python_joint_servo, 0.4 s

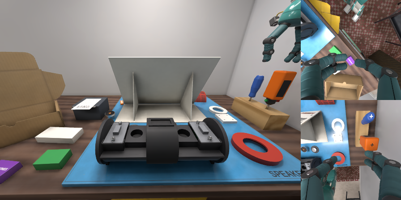R joints 79 81 -53 68 -87 104 -73, 491 -498 1073, -1 1 -100, -17 -99 -1, 67, tips 0 -42 146, 12 41 147, -12 41 147. L joints 76 83 -57 132 98 -89 16, 336 252 998, 1 -1 -100, -63 77 -1, 15, tips 0 17 129, 12 -15 131, -12 -15 131. Torso joints 482. Base. Head -9 23. Camera 200 -15 1074, 91 -15 -39, -16 -99 0
right.servo_j([1.385, 1.407, -0.928, 1.194, -1.520, 1.818, -1.271])
right.gripper.move(0.067)
right.move_thumb(0.000, -0.042, 0.146)
right.move_index(0.012, 0.041, 0.147)
right.move_middle(-0.012, 0.041, 0.147)
left.servo_j([1.321, 1.445, -0.991, 2.297, 1.713, -1.559, 0.283])
left.gripper.move(0.015)
left.move_thumb(0.000, 0.017, 0.129)
left.move_index(0.012, -0.015, 0.131)
left.move_middle(-0.012, -0.015, 0.131)
torso.move(0.482)
base.move(0.000, 0.000, 0.000)
head.move(-0.164, 0.398)

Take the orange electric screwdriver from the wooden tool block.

right.servo_j([1.400, 1.353, -0.961, 0.938, -1.594, 1.791, -1.446])
right.move_thumb(0.000, -0.043, 0.146)
right.move_middle(-0.012, 0.042, 0.147)
